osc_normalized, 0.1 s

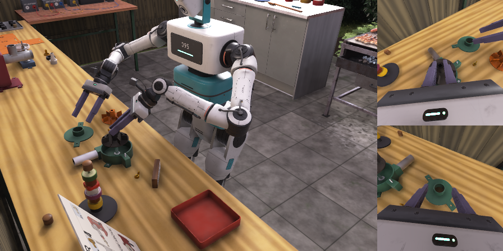R 566 -211 73, 73 21 -65, 27 -96 0, 78. L 551 42 122, 62 -42 -66, -56 -83 0, 21. Base. Camera 1023 1011 792, -56 -63 -53, -75 66 0

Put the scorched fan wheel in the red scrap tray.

[-0.012, -0.003, 0.012, -0.001, 0.007, 0.021, -0.22, -0.001, 0.019, -0.001, 0.001, 0.003, 0.012, 1.00, 0.000, 0.000, 0.000]
